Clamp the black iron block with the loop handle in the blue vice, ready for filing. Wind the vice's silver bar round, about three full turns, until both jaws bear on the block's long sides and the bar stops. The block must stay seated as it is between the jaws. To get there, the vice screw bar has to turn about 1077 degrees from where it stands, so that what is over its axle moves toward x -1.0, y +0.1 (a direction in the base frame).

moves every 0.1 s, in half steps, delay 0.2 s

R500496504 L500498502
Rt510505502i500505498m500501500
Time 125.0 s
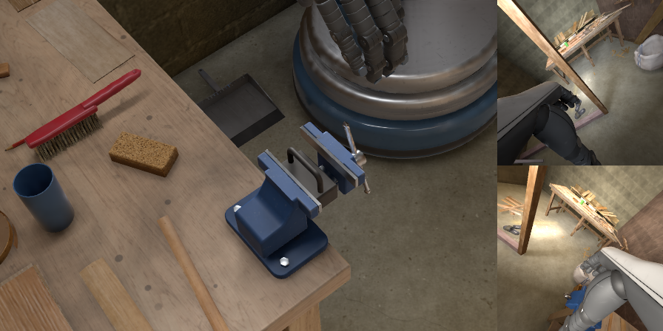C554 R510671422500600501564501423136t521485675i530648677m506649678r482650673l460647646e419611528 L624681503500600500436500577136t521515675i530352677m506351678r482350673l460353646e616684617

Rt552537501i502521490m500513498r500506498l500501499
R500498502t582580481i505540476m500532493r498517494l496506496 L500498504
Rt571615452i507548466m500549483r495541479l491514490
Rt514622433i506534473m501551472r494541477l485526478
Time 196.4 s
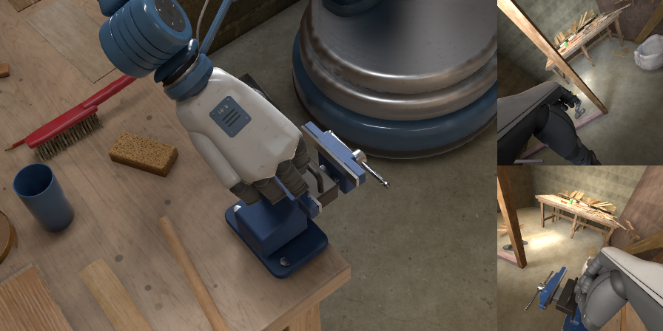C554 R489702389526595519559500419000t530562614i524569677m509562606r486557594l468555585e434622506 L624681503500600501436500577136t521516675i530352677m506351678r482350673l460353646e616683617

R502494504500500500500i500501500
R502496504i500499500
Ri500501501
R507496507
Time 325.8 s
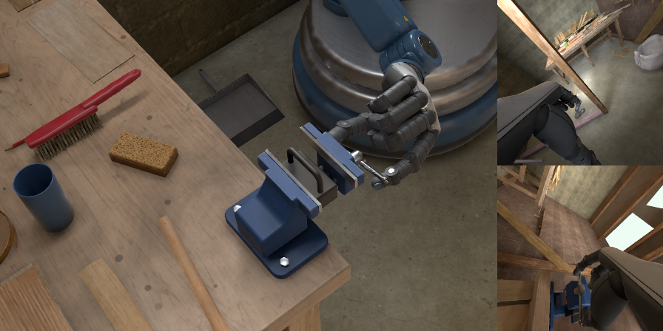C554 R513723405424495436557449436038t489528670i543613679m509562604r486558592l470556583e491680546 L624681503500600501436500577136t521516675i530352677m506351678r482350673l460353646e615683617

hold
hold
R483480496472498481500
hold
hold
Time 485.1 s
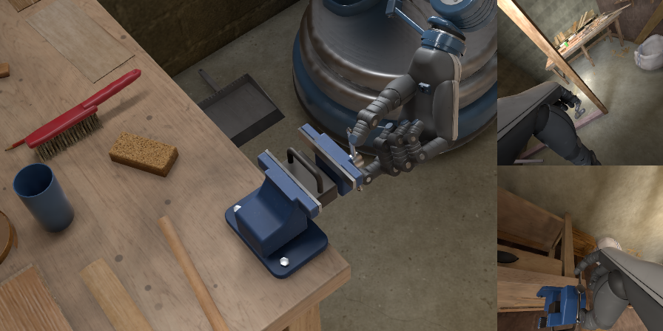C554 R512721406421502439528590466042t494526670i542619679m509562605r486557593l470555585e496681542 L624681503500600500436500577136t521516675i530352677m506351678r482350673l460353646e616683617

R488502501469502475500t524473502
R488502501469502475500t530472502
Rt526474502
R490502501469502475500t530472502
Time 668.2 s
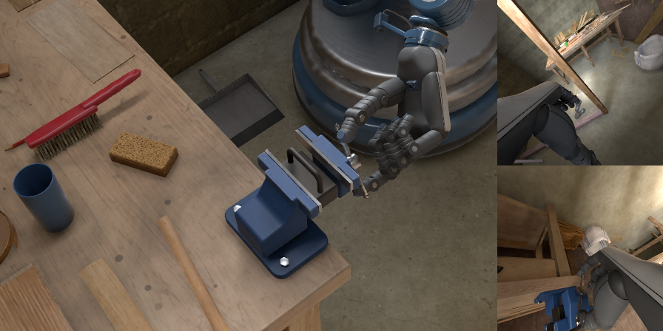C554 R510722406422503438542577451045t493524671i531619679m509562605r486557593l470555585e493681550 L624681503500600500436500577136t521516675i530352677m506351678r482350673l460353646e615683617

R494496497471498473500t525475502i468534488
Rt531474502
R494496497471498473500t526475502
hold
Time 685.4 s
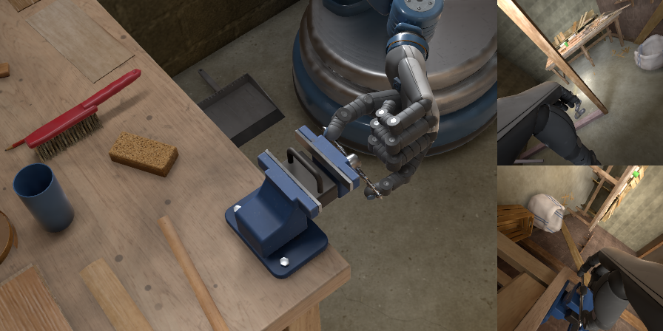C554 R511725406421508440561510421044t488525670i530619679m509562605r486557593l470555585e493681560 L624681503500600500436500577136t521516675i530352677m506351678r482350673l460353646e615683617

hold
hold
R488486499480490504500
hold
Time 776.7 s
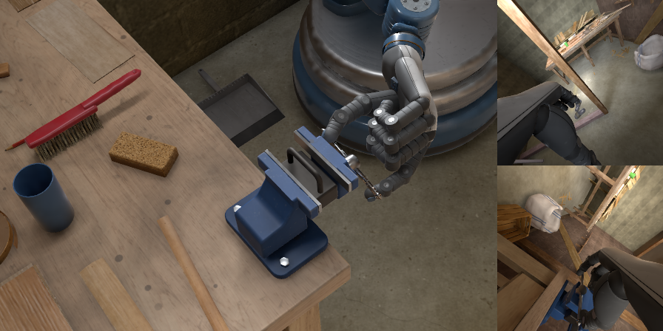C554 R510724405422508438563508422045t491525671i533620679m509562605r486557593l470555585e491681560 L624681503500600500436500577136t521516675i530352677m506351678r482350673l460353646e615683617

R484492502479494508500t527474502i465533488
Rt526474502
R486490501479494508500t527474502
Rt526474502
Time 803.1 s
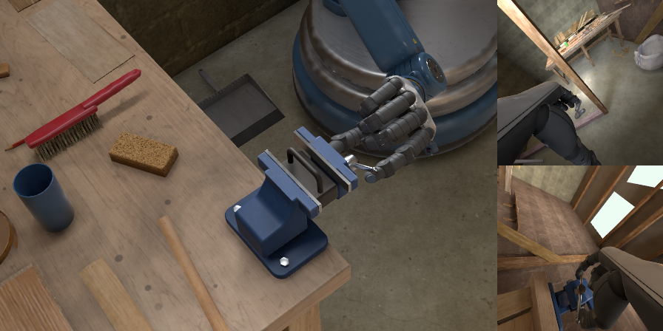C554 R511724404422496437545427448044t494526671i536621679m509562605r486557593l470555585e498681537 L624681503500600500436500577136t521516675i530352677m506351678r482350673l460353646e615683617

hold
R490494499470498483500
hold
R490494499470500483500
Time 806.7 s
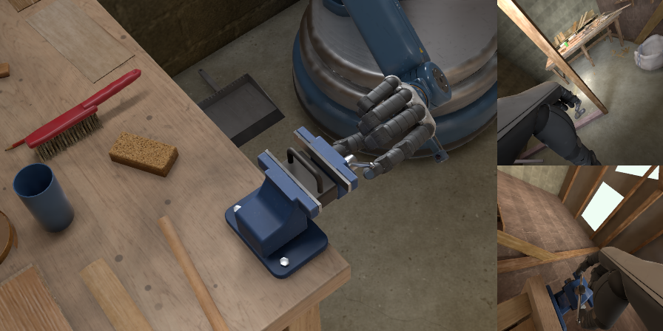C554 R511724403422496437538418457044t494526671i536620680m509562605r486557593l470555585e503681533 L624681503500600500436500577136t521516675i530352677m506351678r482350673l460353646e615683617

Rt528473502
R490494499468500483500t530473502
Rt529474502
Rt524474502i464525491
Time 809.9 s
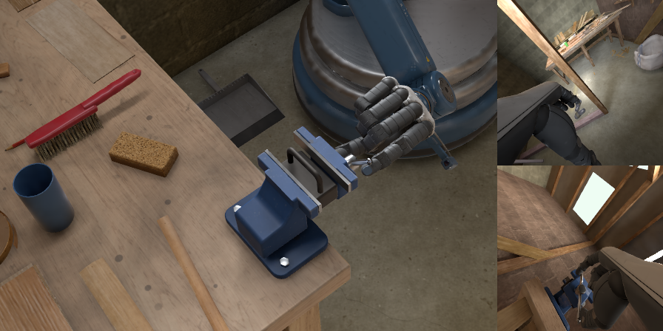C554 R511724403422497438532412465043t493527671i537622680m509562605r486557593l470555585e507681530 L624681503500600500436500577136t521516675i530352677m506351678r482350673l460353646e615683617

Rt530470502i464519492
R492492499t528472502
Rt525471502i464519492
Rt530471502
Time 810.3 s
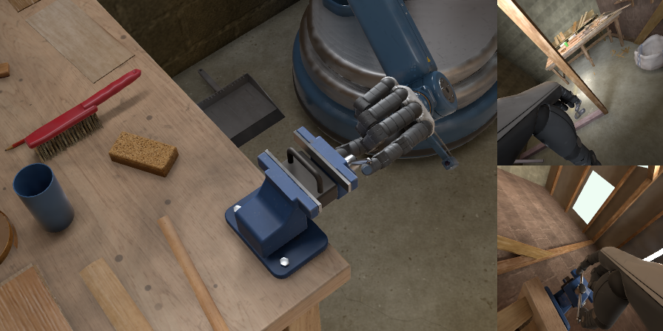C554 R511724403422497438531411466043t494528670i537623678m509562605r486557593l470555585e508681529 L624681503500600500436500577136t521516675i530352677m506351678r482350673l460353646e615683617

Rt526473502i464519492
R490494501470502487500t529473502
Rt525473502i465520493
Rt529472502
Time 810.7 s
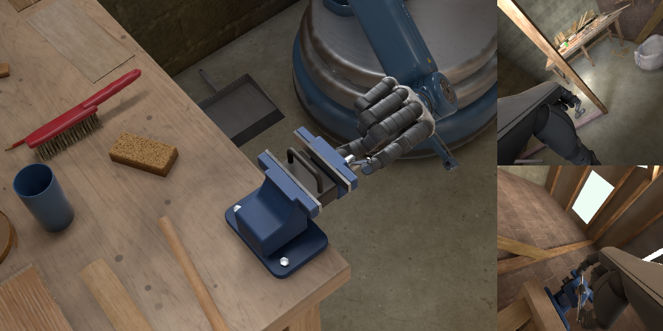C554 R511724403421496438531411466044t494527670i536621679m509562605r486557593l470555585e508681529 L624681503500600500436500577136t521516675i530352677m506351678r482350673l460353646e615683617

R490494501470500487500t526473502i465519493
R490494499470502485500t530473502
R490494499470502485500t525473502
Rt530473502
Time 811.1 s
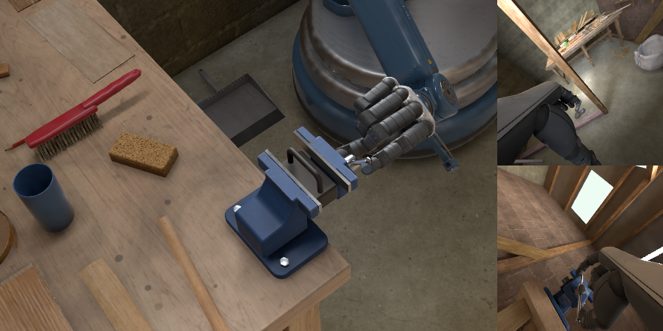C554 R511724403421496438530410467044t494526671i537621679m509562605r486557593l470555585e509681528 L624681503500600500436500577136t521516675i530352677m506351678r482350673l460353646e615683617

R490494501470502485500t525474502
Rt529473502
R490494499468502487500t526473502
Rt530473502
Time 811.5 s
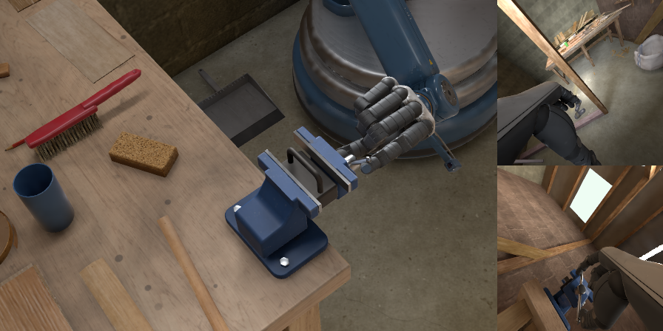C554 R511724403421496438529410468044t494526671i537621679m509562605r486557593l470555585e509681528 L624681503500600500436500577136t521516675i530352677m506351678r482350673l460353646e615683617

R490492499468502485500t526472502
Rt523468502i464513493
R495484494466502487500t527468502i464511493
Rt523467503i464510494 L498498500
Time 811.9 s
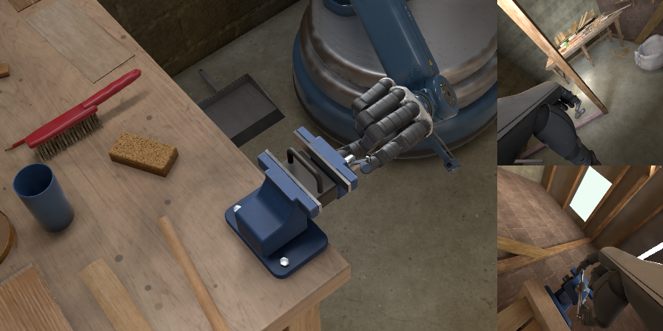C554 R511725404421498438527409469041t495532670i538627679m509562605r486557593l470555585e510681528 L625681503500600500436500577136t521516675i530352677m506351678r482350673l460353646e615683617

R495482494466502487500t527466503i464508494
R496484496466502487500t526467503i465507495
Rt524469502i465508494
R492486497468502487500t525469502i465508494
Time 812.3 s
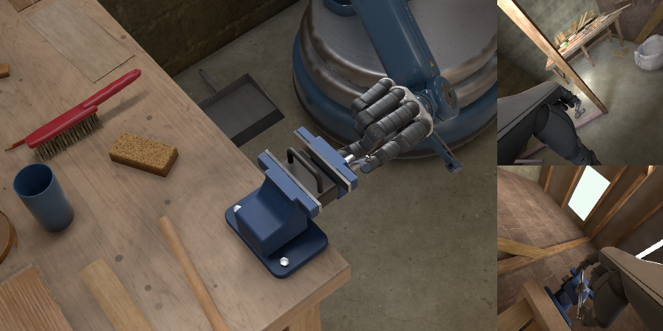C554 R511725403421497438527408470041t495532670i538626679m509562605r486557593l470555585e511681527 L624681503500600500436500577136t521516675i530352677m506351678r482350673l460353646e615683617

R494484497466504487500t524468502i466505494
R494484497466504487500t523469502i466505495
R494486497466502487500t530469503i466504495
Rt527468503i466503496
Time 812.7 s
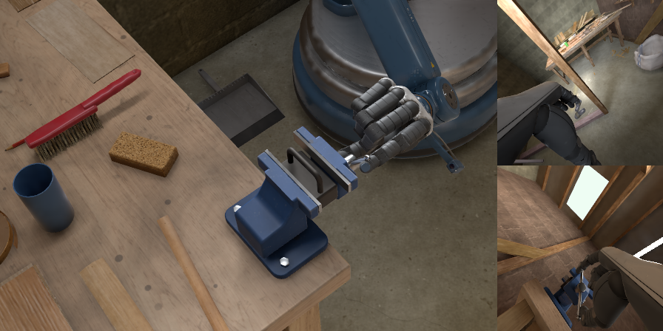C554 R511724403421497438526408472041t494531670i538625679m509562605r486557593l470555585e512681526 L625681503500600500436500577136t521516675i530352677m506351678r482350673l460353646e615683617

R494482497466502487500t527468503i466501496
Rt528464503i466497496
R495482494466504487500t524466502i467499496
Ri467500495
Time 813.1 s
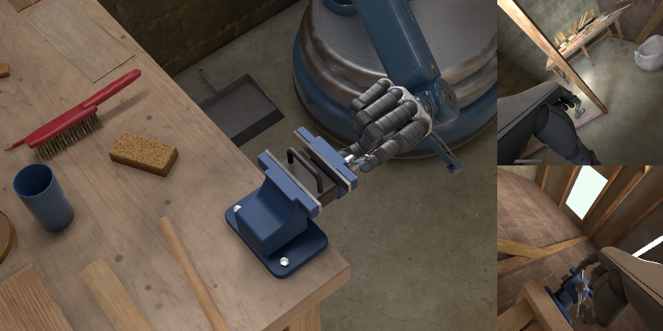C554 R511725404422497438525407473040t495533670i538626679m509562605r486557593l470555585e512680526 L625681504500600500436500577136t521516675i530352677m506351678r482350673l460353646e615683617

R494484497468504485500t523468503i467499496
Rt525469503i468499496
Rt524469502i468499496
R490488499468504487500t525470502i468499496
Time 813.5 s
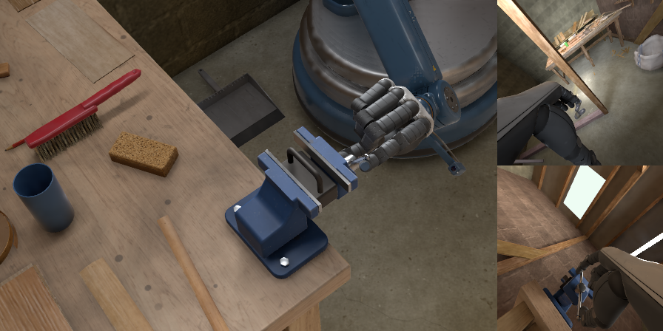C554 R511724403422496438524406475041t494531670i538623679m509562605r486557593l470555585e513680525 L625681503500600500436500577136t521516675i530352677m506351678r482350673l460353646e615683617

R490488499468504485500t524471502
Rt525470502
Rt524469502i468497496
R492486497468504485500t525469502
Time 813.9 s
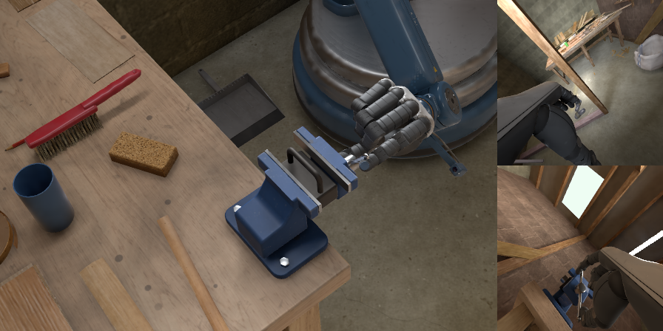C554 R511724403422496438524406476040t494531670i538623679m509562605r486557593l470555585e514680524 L625681503500600500436500577136t521516675i530352677m506351678r482350673l460353646e615683617

Rt524470502
Rt525470502i468497496
R492486497468506485500t524470502
Rt525469503i469496497
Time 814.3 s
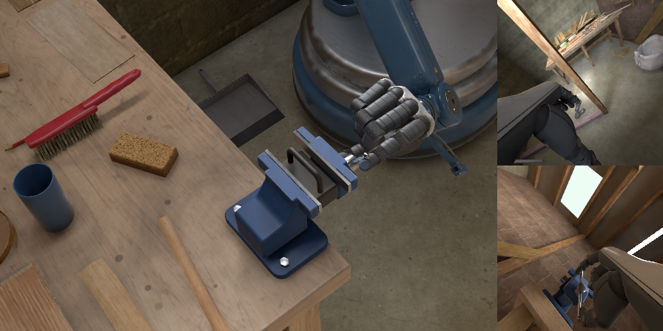C554 R511724403422496438523405477041t494530670i538623679m509562605r486557593l470555585e514680524 L625681503500600500436500577136t521516675i530352677m506351678r482350673l460353646e615683617

Rt524470503i469496497
R492486499468504485500t525469503i469495497
Rt524469502
Rt525469502i469495496
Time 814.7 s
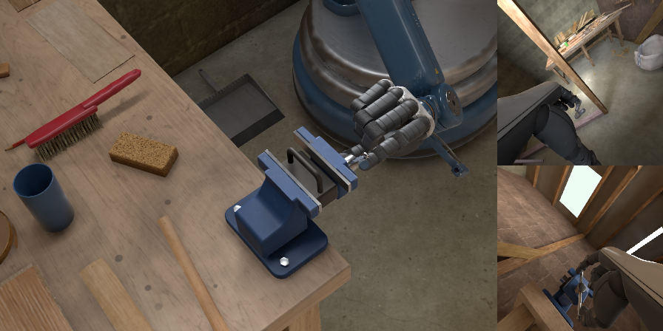C554 R511724403422496438522405478040t494531670i538623679m509562605r486557593l470555585e515680523 L625681503500600500436500577136t521516675i530352677m506351678r482350673l460353646e615683617

R492484497470506485500t524469502i469493496
R492484497468506485500t525468502
Rt524469502
R490488499470504485500t525469503i469493497
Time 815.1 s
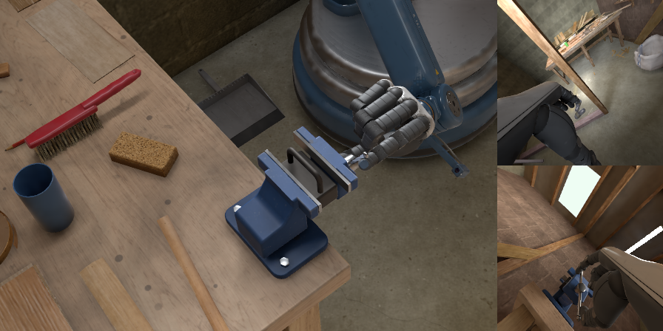C554 R511724403422496438522405479040t494531670i538623679m509562605r486557593l470555585e515680523 L625681503500600500436500577136t521516675i530352677m506351678r482350673l460353646e615683617

R492484497t524468503
R492484497468506485500t525468503i470491497
Rt524469502
R490486497470506485500t525469502i470492496
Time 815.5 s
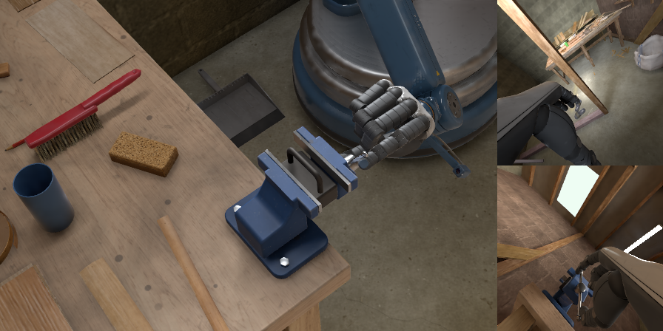C554 R511724403422496437521404480040t494531670i538622679m509562605r486557593l470555585e516680522 L625681503500600500436500577136t521516675i530352677m506351678r482350673l460353646e615683617

R492484497470506483500t524468502
R492484497468506483500t525467502i470490496
R492484497t524468502
R492484497470506485500t525468503i470490497
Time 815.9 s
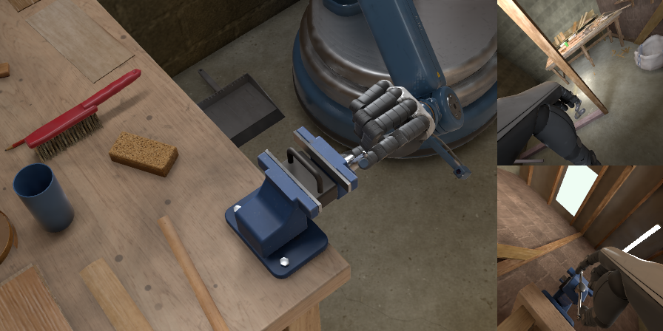C554 R511724403422495438520404482039t494532670i538622679m509562605r486557593l470555585e517679521 L625681503500600500436500577136t521516675i530352677m506351678r482350673l460353646e615683617

Rt523467502
R491484495470506483500t525467502i470489497
R490484497470506483500t524469502
Rt525469503
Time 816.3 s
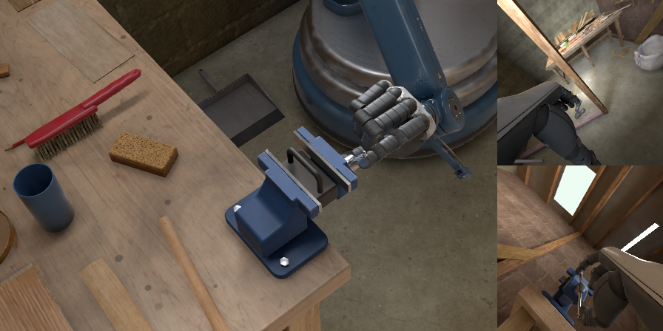C554 R511724403422495438520403483039t494531670i538621679m509562605r486557593l470555585e518679521 L625681503500600500436500577136t521516675i530352677m506351678r482350673l460353646e615683617

R490486497470508483500t524468503i470490497
R490486497t525469503
Rt524469502
Rt525468502
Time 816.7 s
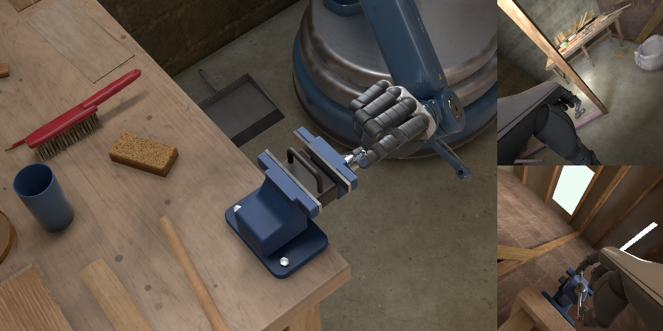C554 R511724403422495438518403485039t494531670i539621679m509562605r486557593l470555585e518679520 L625681503500600500436500577136t521516675i530352677m506351678r482350673l460353646e615683617

R490484497470506483500t524468502
R490486497t525469502
R490488497472506483500t524470502
Rt525468502
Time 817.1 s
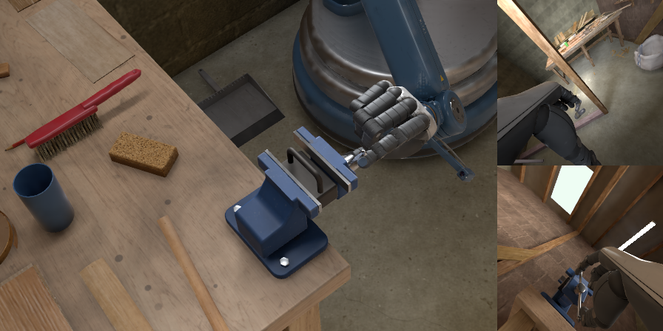C554 R511724403422495438518403486039t494530670i539620679m509562605r486557593l470555585e519679519 L625681503500600500436500577136t521516675i530352677m506351678r482350673l460353646e615683617

R491482495470508483500t524467502
Ri470489496
R490484497t524469502
R490484497470508483500t525468503
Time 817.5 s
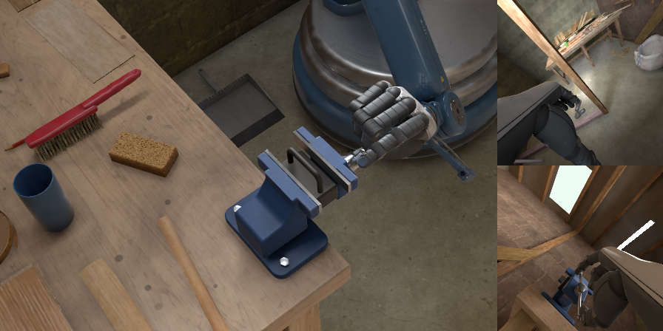C554 R511724403422495438517402487038t494532670i539621679m509562605r486557593l470555585e520679518 L625681503500600500436500577136t521516675i530352677m506351678r482350673l460353646e615683617

Rt524468503
Rt525467503
Rt523466503
R491480495t524465503i470487497
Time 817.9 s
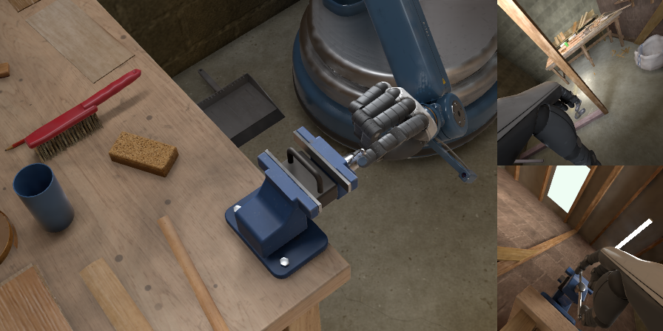C554 R511725403422495438516402488037t494534670i540622679m509562605r486557593l470555585e521678517 L625681503500600500436500577136t521516675i530352677m506351678r482350673l460353646e615683617

R491482495472506485500t523466502i470487497
Rt524466502
Rt523467502i470487497
R490482497474506487500t524466503
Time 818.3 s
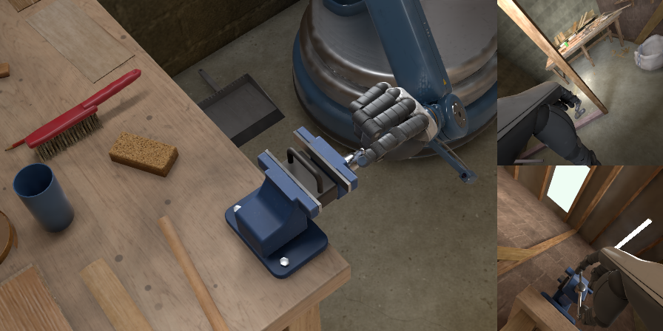C554 R511725403422494438516402489037t494533670i539621679m509562605r486557593l470555585e522678517 L625681503500600500436500577136t521516675i530352677m506351678r482350673l460353646e615683617

R490484497485506494500t523467502
R488486499496506500500t525469502
R486488501500506504500t524472502
R483496506503504506500t525477502i476495497e500500500
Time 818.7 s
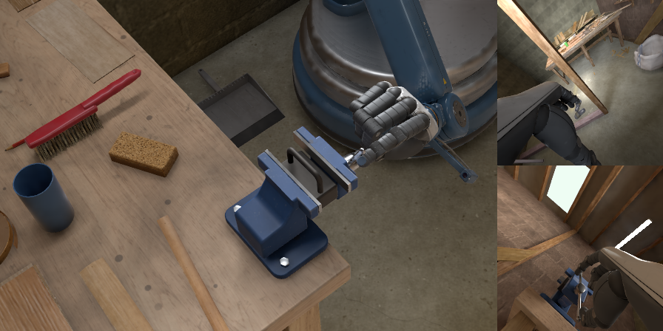C554 R512724403422494438517402487040t494528671i537618679m509562605r486557593l470555585e520679518 L625681503500600500436500577136t521516675i530352677m506351678r482350673l460353646e615683617

R481500510503502506500t527481502i480498497e497500506
R481500512503500506500i484500497e489502507
R481498514503498506500t524484501i486501497e481500510
R482498516505498508500i489503498
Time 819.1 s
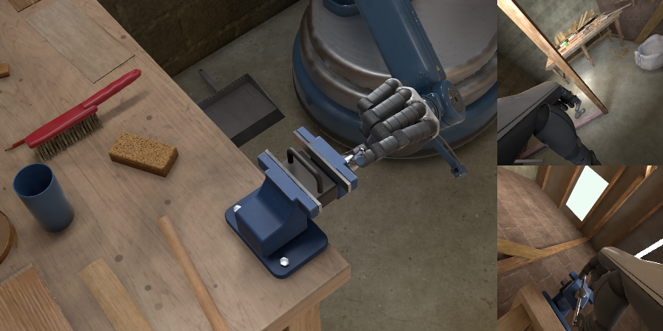C554 R512722402421495440528409470052t499514672i522613678m509562605r486557593l470555585e512680526 L625681503500600501436500576136t521516675i530352677m506351678r482350673l460353646e615683617

R484498516505498510500i489504498
R487498513507498511500t514487500i489505499
R491496509511498511500t504492499i490504498
R495492507513498513500t498501500i491502499
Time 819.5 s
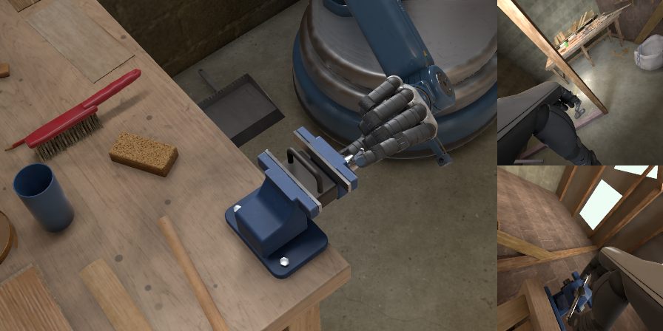C554 R511723403421495439538418457060t514507673i518616677m509562605r486557593l470555585e504681533 L624681503500600500436500577136t521516675i530352677m506351678r482350673l460353646e615683617

R496492504518498514500t500510503i492502499
R503494506520500516500t496512503
R513496511515500512500t502510503i497500500
R524496518509498507500t503504501i502498500
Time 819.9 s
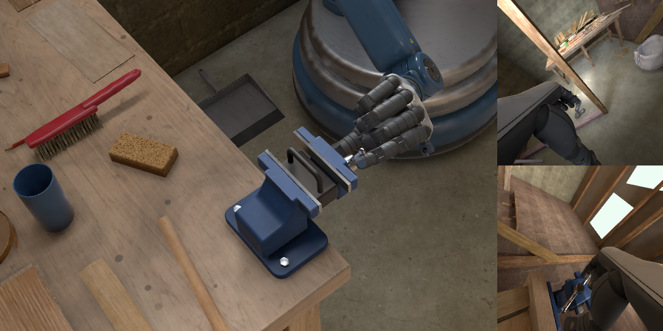C554 R510722404422495438547429447068t518502674i517622678m509562605r486557593l470555585e496680538 L624680503500600500436500577136t521516675i530352677m506351678r482350673l460353646e615683617

R531498523509498507500t504501501i503498500
R527498525513500511500i504499500 L498498502
R520498520522500516500
R507498511526500519500i501500500e486500538
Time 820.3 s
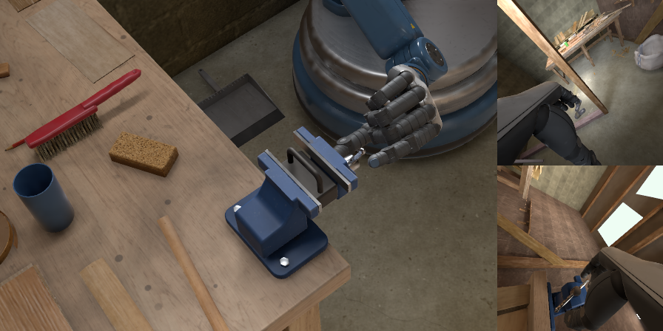C554 R514722406423495437552439441059t521511677i519621678m509562605r486557593l470555585e494681543 L625681503500600501436500577136t521516675i530352677m506351678r482350673l460353646e615683617

R502496504528500521500
R500496504530500521500
R500496502530498521500
R498496502530498521500
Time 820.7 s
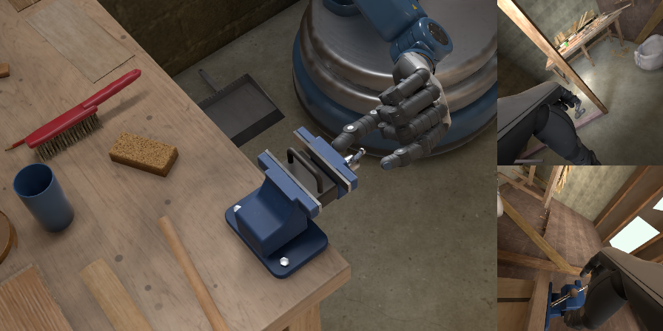C554 R517723409422497437558458431059t521511677i521621678m509562605r486557593l470555585e492681551 L624681503500600501436500577136t521516675i530352677m506351678r482350673l460353646e615683617

R498496502530500521500
R500496504530500521500
R500496504530500521500e496498515
R500494502530498521500e484496500
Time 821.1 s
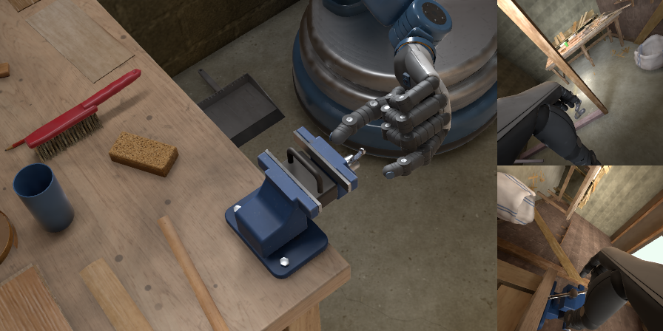C554 R517722409423499437563484424059t521511677i521621678m509562605r486557593l470555585e491681557 L624681503500600501436500577136t521516675i530352677m506351678r482350673l460353646e615683617

R500494500530498521500
R500498502530500521500
R500498504530502521500e527506509
R500494502528500521500
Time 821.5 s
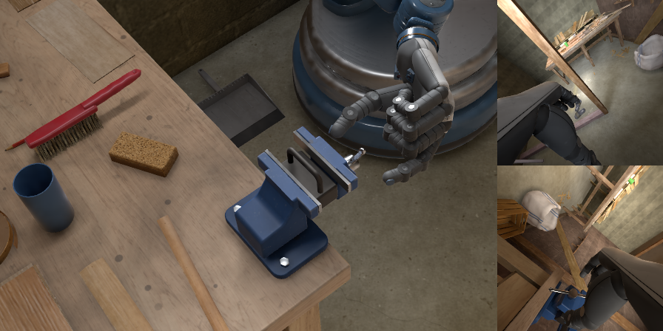C554 R517722409423500436563512423059t521511677i521621678m509562605r486557593l470555585e490681559 L624681503500600501436500577136t521516675i530352677m506351678r482350673l460353646e615683617

R502494502530500521500
R500496502530502521500
R500498502530502521500
R500498502530500521500
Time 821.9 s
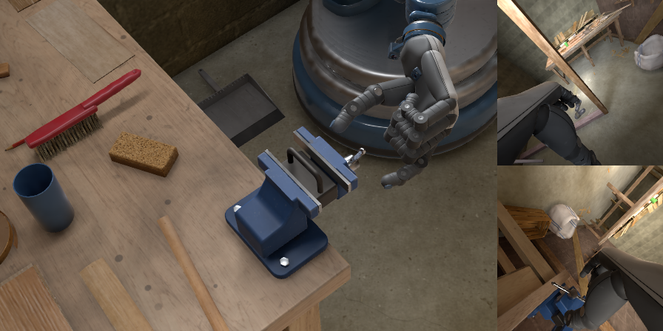C554 R517722409423501437559538429059t521511677i521621678m509562605r486557593l470555585e493681560 L624681503500600500436500577136t521516675i530352677m506351678r482350673l460353646e615683617

R500496502530500521500
R502494502530502521500
R502496502530502521500
R502498502530502521500
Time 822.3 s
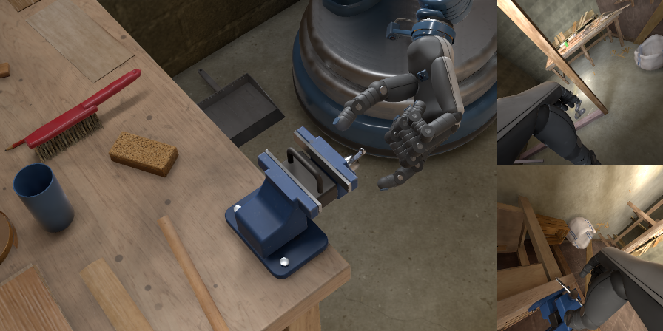C554 R517722409422502437551562440059t521511677i521621678m509562605r486557593l470555585e493681555 L624681503500600500436500577136t521516675i530352677m506351678r482350673l460353646e615683617

R500496500530502521500
R498494500530502521500
R500494500530502521500
R500498502530504521500
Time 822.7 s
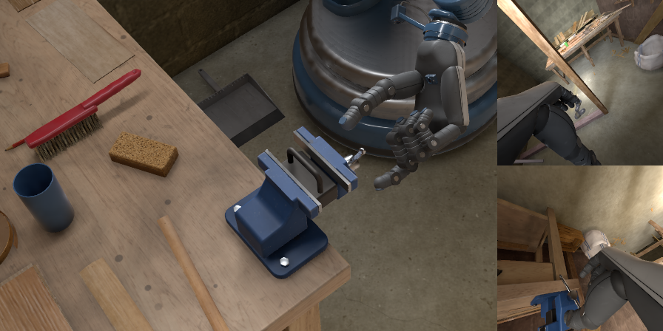C554 R517723409422503438539581456059t521511677i521621678m509562605r486557593l470555585e495681547 L624681503500600500436500577136t521516675i530352677m506351678r482350673l460353646e615683617

R500498502530504521500
R500496502530502521500
R500494500528502521500
R500496500529502523500
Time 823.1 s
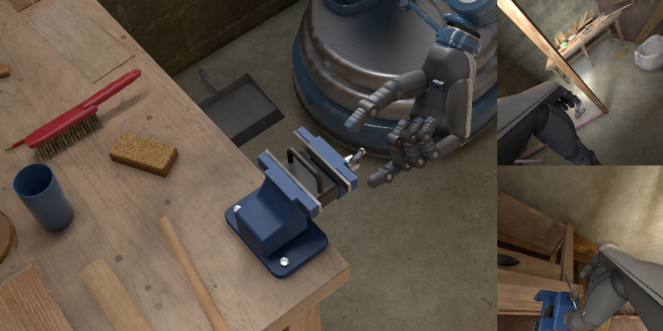C554 R517723409421504439524594475059t521511677i521621678m509562605r486557593l470555585e499681539 L624681503500600500436500577136t521516675i530352677m506351678r482350673l460353646e615683617

R500498502529502523500
R500496502530502521500
R500496502530504521500e536496460
R500496502528504521500
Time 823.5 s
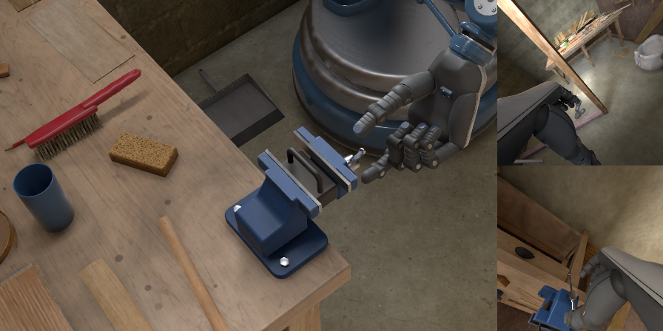C554 R517722409420504440508600496059t521511677i521621678m509562605r486557593l470555585e503680531 L624681503500600500436500577136t521516675i530352677m506351678r482350673l460353646e615683617

R502498502529502523500
R500496500531502523500
R500498502530502521500
R500496502528502521500
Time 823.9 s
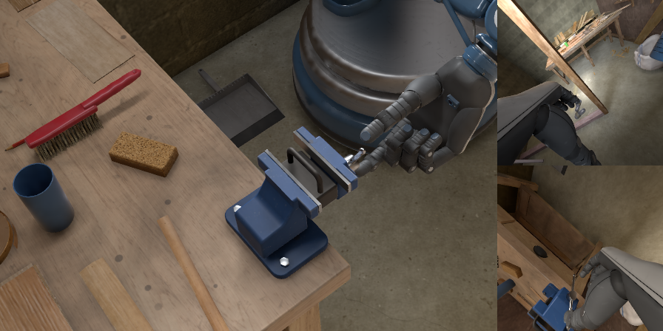C554 R517722409419504441491598518059t521511677i521621678m509562605r486557593l470555585e509679523 L624681503500600500436500577136t521516675i530352677m506351678r482350673l460353646e615683617

R500496502528502521500
R500496500528502521500
R500498500528500521500
R502498502531500523500
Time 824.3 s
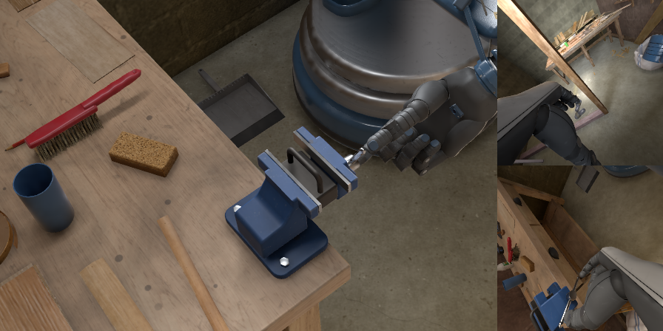C554 R517722409418503442476589539059t521511677i521621678m509562605r486557593l470555585e514677515 L624681503500600500436500577136t521516675i530352677m506351678r482350673l460353646e615683617

R500498504531502523500
R502496502526502519500
R500496502517502512500
hold
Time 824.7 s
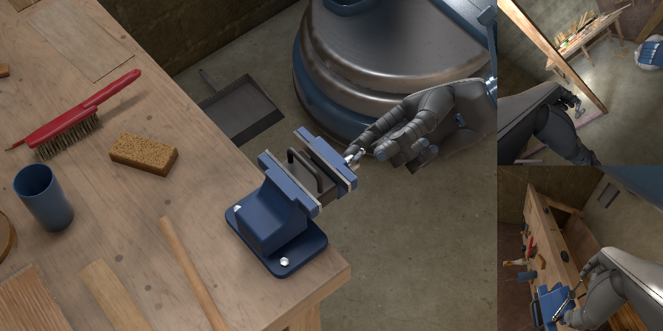C554 R517722409418502443462573557059t521511677i521621678m509562605r486557593l470555585e519674508 L624681503500600500436500577136t521516675i530352677m506351678r482350673l460353646e615683617

hold
R500496502498500498500
hold
R498498500
